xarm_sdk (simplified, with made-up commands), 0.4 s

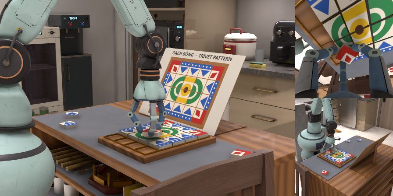R 339 -143 71, -6 -6 -100, 56 -83 2, 46, tips 0 -27 145, 30 14 146, -30 14 146. Base. Camera -385 -1038 418, 61 76 -21, 78 -63 0
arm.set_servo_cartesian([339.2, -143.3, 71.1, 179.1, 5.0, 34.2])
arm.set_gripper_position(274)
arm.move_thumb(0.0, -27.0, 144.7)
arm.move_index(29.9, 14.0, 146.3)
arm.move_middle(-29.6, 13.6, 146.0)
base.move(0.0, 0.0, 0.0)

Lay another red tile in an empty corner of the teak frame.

arm.set_servo_cartesian([299.2, -64.9, 70.7, 183.6, 5.9, 73.2])
arm.set_gripper_position(185)
arm.move_index(20.5, 12.2, 144.3)
arm.move_middle(-19.9, 11.7, 143.5)
